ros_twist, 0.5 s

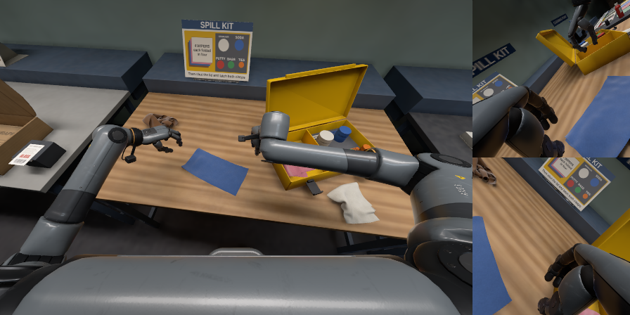R 519 -80 158, -8 -1 -100, 99 7 -8, 27, tips 17 25 124, 25 68 125, 6 69 125, -13 40 67. L 539 261 144, 19 -24 -95, -61 73 -31, 28, tips 17 -25 123, 25 -69 125, 6 -69 125, -13 -40 66. Base. Head 0 55. Camera 122 1 660, 57 0 -82, 0 -100 0

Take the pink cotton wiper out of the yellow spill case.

right_twist: {linear: {x: 0.033, y: -0.129, z: 0.028}, angular: {x: 0.00, y: -0.06, z: 0.18}}
right_gripper: {position: 0.028}
right_thumb: {thumb_x: 0.000, thumb_y: 0.000, thumb_z: 0.000}
right_index: {index_x: 0.000, index_y: 0.000, index_z: 0.000}
right_middle: {middle_x: 0.000, middle_y: 0.000, middle_z: 0.000}
right_ring: {ring_x: 0.000, ring_y: 0.000, ring_z: 0.000}
left_twist: {linear: {x: -0.039, y: -0.013, z: 0.036}, angular: {x: 0.06, y: 0.11, z: 0.49}}
left_gripper: {position: 0.028}
left_thumb: {thumb_x: 0.000, thumb_y: 0.000, thumb_z: 0.000}
left_index: {index_x: 0.000, index_y: 0.000, index_z: 0.000}
left_middle: {middle_x: 0.000, middle_y: 0.000, middle_z: 0.000}
left_ring: {ring_x: 0.000, ring_y: 0.000, ring_z: 0.000}
cmd_vel: {linear: {x: 0.000, y: 0.000}, angular: {z: 0.000}}
head: {pan: 0.00, tilt: 0.00}
